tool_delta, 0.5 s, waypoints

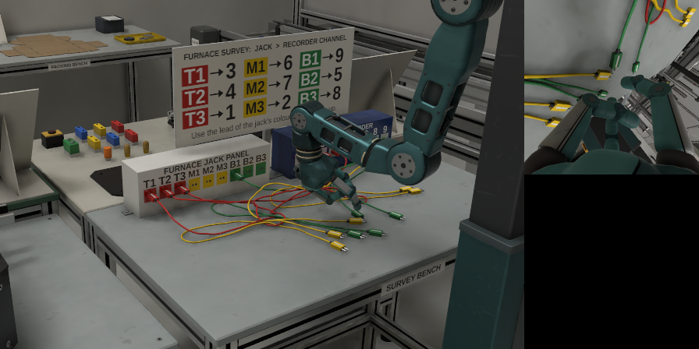R 226 681 1459, 69 72 3, 72 -70 3, 37, tips 0 29 106, 22 13 152, -22 13 153. Base. Camera 730, 1 39 92, 100 -3 0

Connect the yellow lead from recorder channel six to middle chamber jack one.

R496475534500523476500t500500499i500500500m500500500 B500500500
